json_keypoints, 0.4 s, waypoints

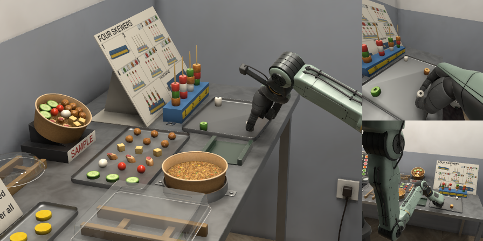R 564 56 30, 36 22 -91, 53 -85 0, 7, tips 20 38 149, 21 76 150, 8 52 90, -13 48 80. Base. Camera -542 1154 672, 73 -56 -38, -62 -79 -2
{"arm": {"points": [521.0, 29.2, 139.2, 556.8, 67.3, 30.3, 570.9, 44.5, 30.2], "thumb": [19.7, 38.2, 148.9], "index": [21.2, 76.1, 150.1], "middle": [8.2, 52.2, 90.0], "ring": [-13.3, 48.2, 79.7]}, "base": [0.0, 0.0, 0.000]}

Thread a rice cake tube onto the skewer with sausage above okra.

{"arm": {"points": [537.5, 35.3, 198.7, 574.9, 70.6, 89.8, 585.5, 53.6, 89.8], "thumb": [20.5, 51.9, 145.1], "index": [23.0, 62.7, 146.2], "middle": [8.2, 51.2, 85.8], "ring": [-13.3, 48.2, 75.7]}}
